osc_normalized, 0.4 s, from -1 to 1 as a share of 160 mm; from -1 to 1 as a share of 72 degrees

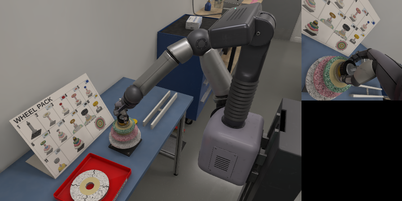R 502 -35 171, -1 1 -100, 90 -43 -1, 42, tips 13 11 104, 20 64 105, 6 68 106, -9 36 47. Base. Camera 38 557 806, 38 -71 -59, -88 -47 0

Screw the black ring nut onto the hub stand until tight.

[-0.003, -0.004, -0.005, -0.003, -0.006, -0.070, 0.39, 0.004, 0.001, -0.005, 0.000, 0.000, 0.000, 0.002, -0.010, -0.005, 0.000, 0.000, 0.000, 0.000, 0.000, 0.000]
